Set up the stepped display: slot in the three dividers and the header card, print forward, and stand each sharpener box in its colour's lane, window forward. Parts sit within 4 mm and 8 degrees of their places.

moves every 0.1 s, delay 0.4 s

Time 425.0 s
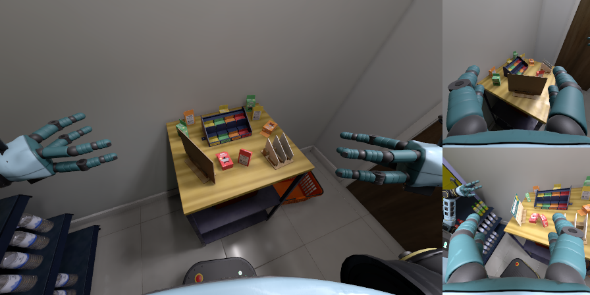C549 R565560302418531548557539572112t519434631i519566631m481566631r481434631e601603228 L431560312563519575577499436111t519566631i519434631m481434631r481566631e397598211

hold
L501500500
L503500501501502502500
L508500503503505505500e497502511
L514499505506509509500e496503519
L521500508508512513500e494504528
R500500499 L527500510511516518500e492501536
L533501510514520522500e489498543
L536502511516523527500e488494549
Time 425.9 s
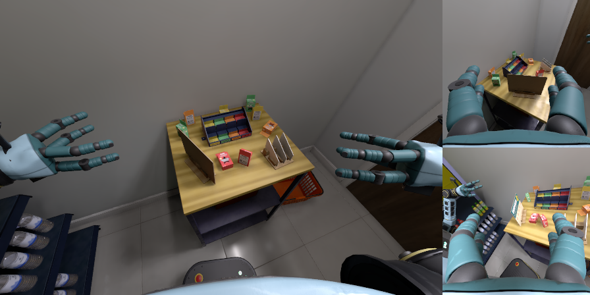C549 R565560302418531548557539572112t519434631i519566631m481566631r481434631e601603228 L432560313565519574575502433111t519566631i519434631m481434631r481566631e396597212

L538504510518526532500e487488554
L537507510520528537500e487481556
L533510509521529541500e486474556
L526513510522530544500e486467553
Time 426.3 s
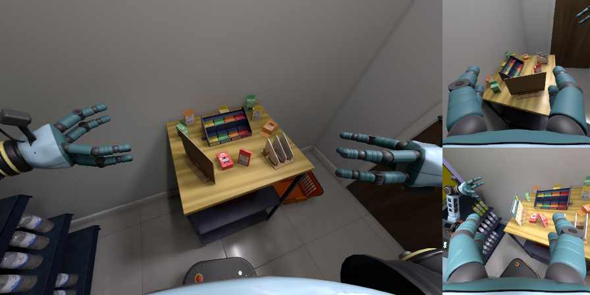C549 R565560302418531549557539572112t519434631i519566631m481566631r481434631e601603228 L443560316574526561555529421111t519566631i519434631m481434631r481566631e393598227

L516515510521530546500
L504515511520529548500e487455543
L492515511518528549500e488452536
L479513512516525549500e488451527
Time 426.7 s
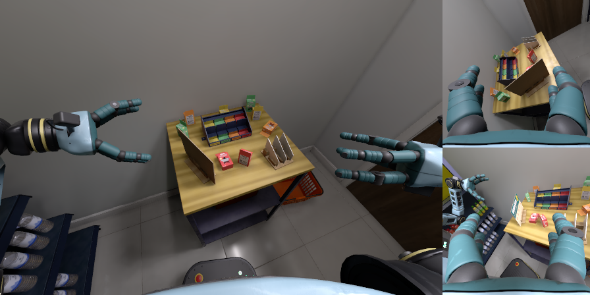C549 R565560302418531549558539572112t519434631i519566631m481566631r481434631e601603228 L454564319575548545508562422111t519566631i519434631m481434631r481566631e388590245

L469510512512522547500e489450520
L460506512509519545500e491452514
R500499499 L455501510506516541500e492455507
L453497508503513537500e494460504
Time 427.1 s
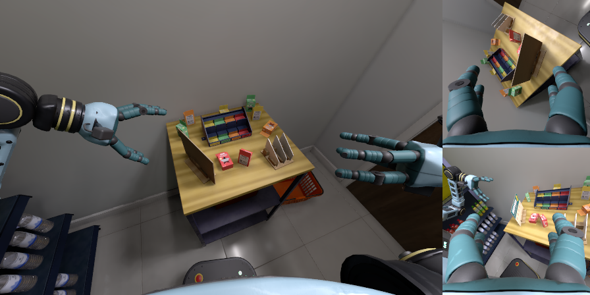C549 R565560302418531549557539572112t519434631i519566631m481566631r481434631e601603228 L453570323554576537449564443111t519566631i519434631m481434631r481566631e384576258

L454494505501510532500e495465500
L458493502499508527500e495471497
L464492500499505522500e497477497
L472494499499504516500e498484497
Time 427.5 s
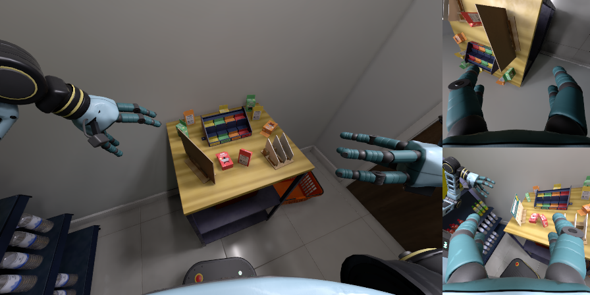C549 R565560302418531548557539572112t519434631i519566631m481566631r481434631e601603228 L439572327520591536414534462111t519566631i519434631m481434631r481566631e381561261

L481495499499502510500e498490497
hold
L496498499
L499499499500500501500
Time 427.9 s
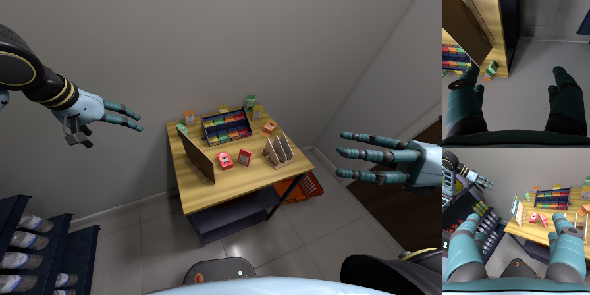C549 R565560302418531548557539572112t519434631i519566631m481566631r481434631e601603228 L426570328498594534405509469111t519566631i519434631m481434631r481566631e380552260

hold
hold
hold
hold
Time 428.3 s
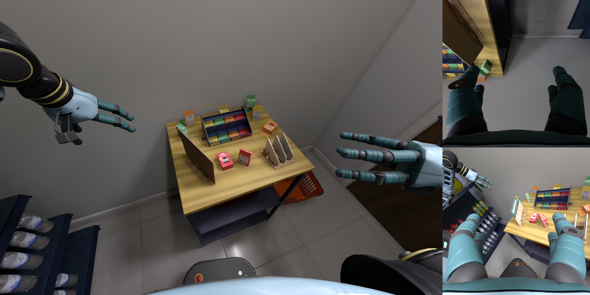C549 R565560302418531548557539572112t519434631i519566631m481566631r481434631e601603228 L423569328494594533405505469111t519566631i519434631m481434631r481566631e380551259

L501500498
hold
hold
L500499498
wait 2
R500501501t500509500i500491500m500491500r500509500
